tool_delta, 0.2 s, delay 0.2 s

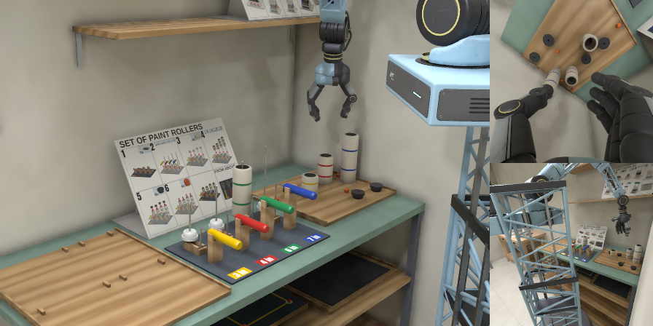R 290 457 1927, 3 99 16, -100 2 7, 68, tips 0 -46 176, 30 44 178, 0 45 178, -30 44 178. Base. Camera 750, 0 32 95, 100 -1 0

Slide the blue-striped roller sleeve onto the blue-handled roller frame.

R434440546503496525501t500500500i500500500m500500499r500500500
